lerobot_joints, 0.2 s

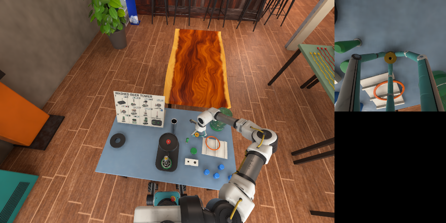R joints 97 47 -123 85 -85 59 -83, 557 -265 14, 0 0 -100, 48 -88 0, 33, tips 0 -22 199, 20 12 199, -20 12 200. Torso joints 303. Base. Camera 111 -10 1114, 53 0 -85, -2 -100 0
{"j1.pos": 97.2, "j2.pos": 47.5, "j3.pos": -123.2, "j4.pos": 85.0, "j5.pos": -85.2, "j6.pos": 59.0, "j7.pos": -82.8, "grip.pos": 19, "thumb_x.pos": 0.0, "thumb_y.pos": -22.4, "thumb_z.pos": 199.0, "index_x.pos": 20.2, "index_y.pos": 11.6, "index_z.pos": 199.4, "middle_x.pos": -19.9, "middle_y.pos": 12.5, "middle_z.pos": 199.5, "t1.pos": 302.8, "forward.pos": 0.0, "left.pos": 0.0, "turn_left.pos": 0.0}

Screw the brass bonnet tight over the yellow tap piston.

{"j1.pos": 98.0, "j2.pos": 47.9, "j3.pos": -123.1, "j4.pos": 85.8, "j5.pos": -85.1, "j6.pos": 59.7, "j7.pos": -82.5, "grip.pos": 11, "thumb_x.pos": 0.0, "thumb_y.pos": -11.1, "thumb_z.pos": 195.9, "index_x.pos": 6.5, "index_y.pos": 3.5, "index_z.pos": 194.5, "middle_x.pos": -5.5, "middle_y.pos": 1.9, "middle_z.pos": 194.5, "t1.pos": 302.8, "forward.pos": 0.0, "left.pos": -0.1, "turn_left.pos": 0.0}
